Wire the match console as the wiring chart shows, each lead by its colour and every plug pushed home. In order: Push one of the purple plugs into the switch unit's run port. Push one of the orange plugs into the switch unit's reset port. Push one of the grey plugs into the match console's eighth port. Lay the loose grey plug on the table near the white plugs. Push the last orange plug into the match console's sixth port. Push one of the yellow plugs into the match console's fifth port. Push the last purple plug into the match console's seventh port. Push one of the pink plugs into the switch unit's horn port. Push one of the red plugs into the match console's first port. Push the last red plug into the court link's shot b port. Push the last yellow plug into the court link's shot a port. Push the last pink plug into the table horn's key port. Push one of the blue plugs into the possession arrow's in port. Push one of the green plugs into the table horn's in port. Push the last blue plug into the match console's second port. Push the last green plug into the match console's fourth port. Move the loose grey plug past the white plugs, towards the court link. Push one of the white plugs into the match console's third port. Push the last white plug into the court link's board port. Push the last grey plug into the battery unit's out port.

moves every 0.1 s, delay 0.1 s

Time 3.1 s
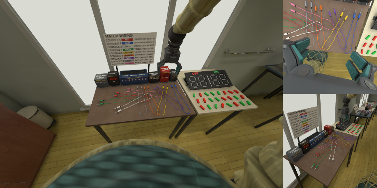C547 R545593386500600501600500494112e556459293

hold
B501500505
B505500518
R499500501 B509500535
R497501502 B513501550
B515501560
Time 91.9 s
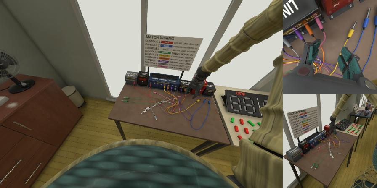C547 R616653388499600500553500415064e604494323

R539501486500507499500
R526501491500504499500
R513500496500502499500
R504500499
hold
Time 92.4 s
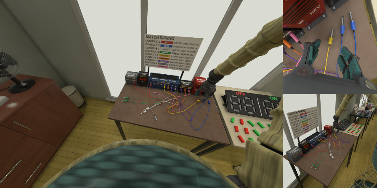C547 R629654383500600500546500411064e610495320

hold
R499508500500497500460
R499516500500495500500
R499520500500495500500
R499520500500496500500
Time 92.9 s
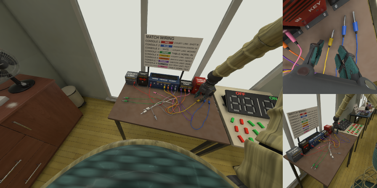C547 R628660383500600500551500414023e611499323

R499519499
R499517500
R499514499
R499510500
R500506500e503505502
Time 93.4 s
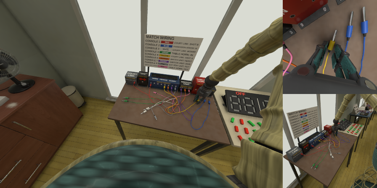C547 R628668383500600500552500415024e612505327

R500503500e503503501
R500503499e502502501
Re501502501
R500503500499500500490
R500503500499500500490
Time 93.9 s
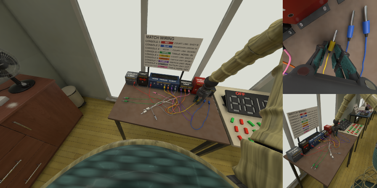C547 R628669384500600500553500415022e613506328

R500503499499500500490
R501502498499500500486
hold
hold
hold
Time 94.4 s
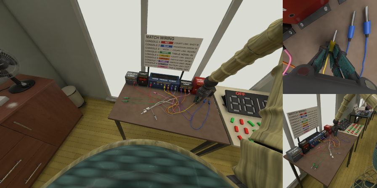C547 R628669384500600500553500415012e613506327

hold
R500488498
R498474499
R486463503500498500500
R471461506500496500500
R455469511500494499500e471477496
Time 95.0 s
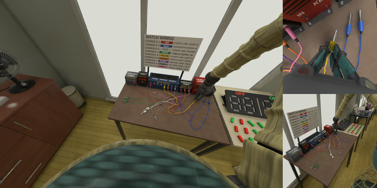C547 R622655385500600500555500417012e607496323

R443482514500492500500e467486504
R439492515499491500500e464493511
R438497515499491501500
R437499515500491501500
R437500515501491501500
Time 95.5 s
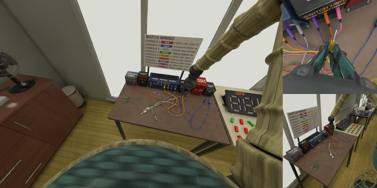C547 R589650393500600500568499427012e587492328

R438500515500491500500
R438500515500491500500
R438500516500491501500
R438500515500491501500e469507509
R439500515501491501500e469507508
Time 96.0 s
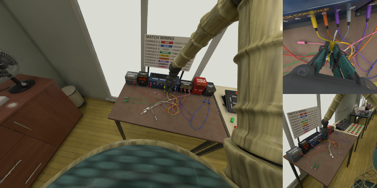C547 R555650401501600499580499440012e566494334

R438500515501491501500e467508508
R437500515500492500500e467510509
R437500514500491500500e467512508
R438500515500491501500e467512507
R438500515500491501500e467514507
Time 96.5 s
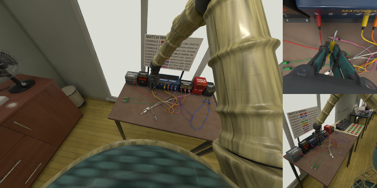C547 R521650409501600500589499454012e547500339

R438500515500491501500e467516507
R438500515501491501500e468517506
R438500515501491500500e468519506
R439500515501491500500
R441503515500492501500e474525508
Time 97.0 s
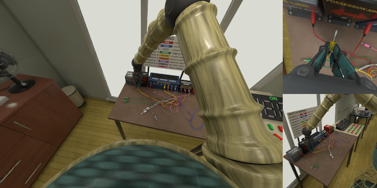C547 R487650418501600500595499470012e529510342

R445506515500492501500e485530512
R465513514e498531515
R486518513501498501500e506528515
R498512508501499501500e508516510
R501504502
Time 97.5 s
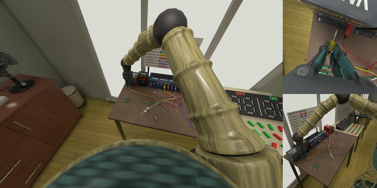C547 R471657424500600500598500478012e526524348

hold
hold
hold
R498505505
R496509508
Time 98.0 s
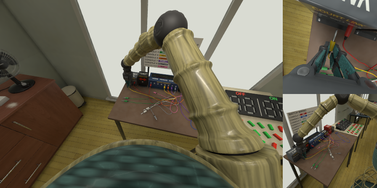C547 R470657426500600500598500478012e526525349

R497509509
R500504510
R502501510
R502500511
R503500513
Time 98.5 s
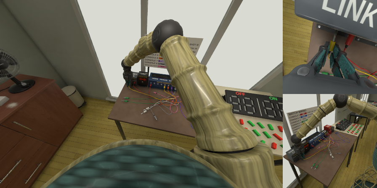C547 R470660431500600500598500478012e525531351

R503500516
R503500517
R503500516
R503500513
hold
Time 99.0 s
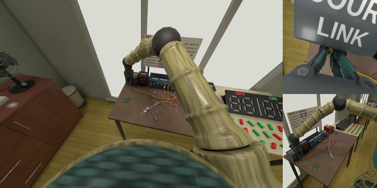C547 R472660437500600499597499478012e526537353

R500500502
R499500499
R499500498
hold
hold
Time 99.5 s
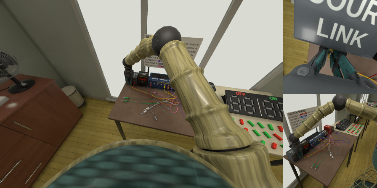C547 R472660437500600500598500478012e526536353

R499499499500500500514
R499499499500500500511
hold
R500500499
R501494499
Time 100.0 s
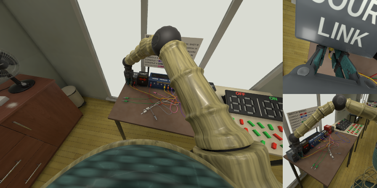C547 R472660437500600500598500478023e526535353

R501482500
R511477494500494500500
R530481483500483500500e533470496
R547488476499474500500
R556492474499469500500
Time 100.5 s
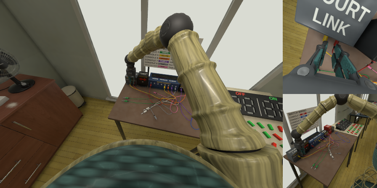C547 R483651431500600500600500501023e538522350

R558497474499467500540
R559500475499466500540e562484494
R560502477499466500540e564490494
R562504478499466500529e563494492
R559506479499468500500e559498491
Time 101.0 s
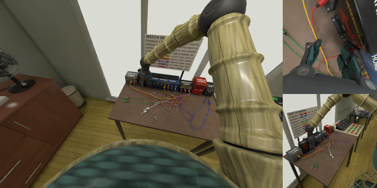C547 R515651417500600501580500560063e570513346

R555507480499470500500e555501490
R545505484499475500500e545501490
R534504488499482500500e533502492
R520502493500489499500e520502495
R507501498500495499500e507502499
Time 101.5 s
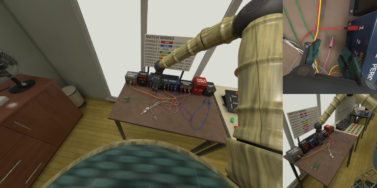C547 R537654410500600500548500587064e593514342

hold
hold
hold
R501512500500500500460
R502525501500499500460
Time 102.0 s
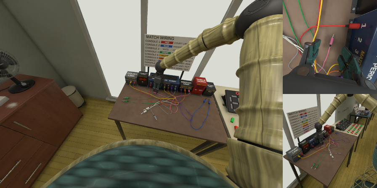C547 R538656410500600500547500588062e593515343

R501530501500499500460
R500527500500499500478
R500518499
R500511500
R500506500
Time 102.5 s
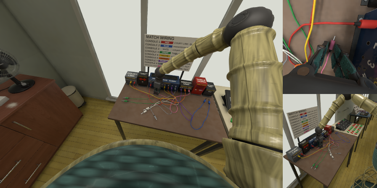C547 R538668410500600500546500589021e590523347

R500504500
R500503500500500500479
hold
R499502499
hold
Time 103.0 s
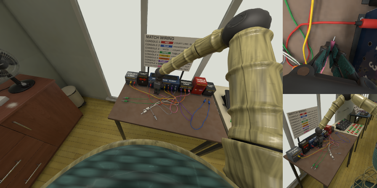C547 R538669410500600500546500589009e590523347

hold
hold
R499489499e505495496
R501475499499501500500e509486491
R512463497500505500500e515477484
R524460493500509500500
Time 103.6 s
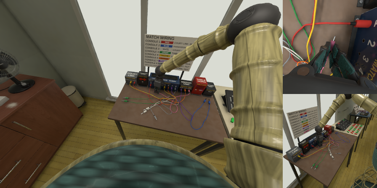C547 R540660409500600500549500587009e594517343

R541470490500515500500
R554483487499520500500
R560493486499523500500e532486476
R561497485500524499500e531489477
R560500484500523499500
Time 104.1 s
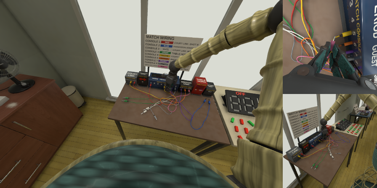C547 R568650402500600500577500564009e609506330

R561500485499523499500
R561500485499523499500
R560500485500523499500e525495479
R560500485500523499500
R561500485500523499500
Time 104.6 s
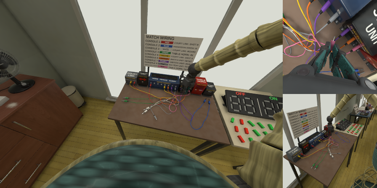C547 R602651394500600500597500524009e624503318

R560500486500523499500
R559500486500522499500e522501480
R557502487500521499500
R552506489499519499500
R535512498499513499500
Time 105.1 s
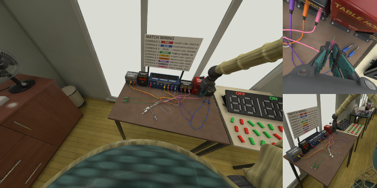C547 R634652387500600500599500483009e636504308

R517517505500506499500
R505512505
hold
R499499499
hold
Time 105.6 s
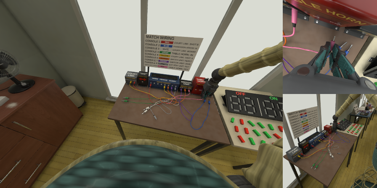C547 R639657388500600500598500478009e637508310

hold
R498504509500501500500
R497507516
R497506515
R499503511
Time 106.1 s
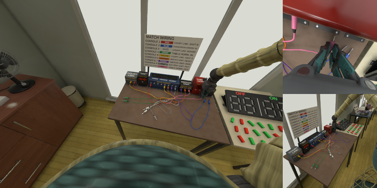C547 R638659393500600500597500477009e635511314

R501500509
R502499511e504508502
R502500513e504509503
R503499515e501507505
R502499510e499504504
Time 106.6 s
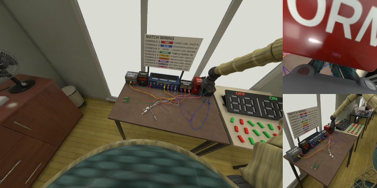C547 R639660399500600499597500477009e636515317

Re499502502
R500500501
R499500498
hold
hold
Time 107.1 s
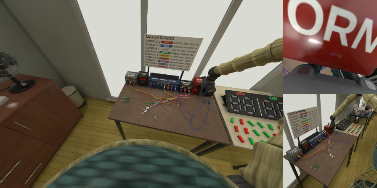C547 R639660399501600500597500477009e636515316

R499499499500500500515
R499499499500500500511
hold
R499499499
R499498499
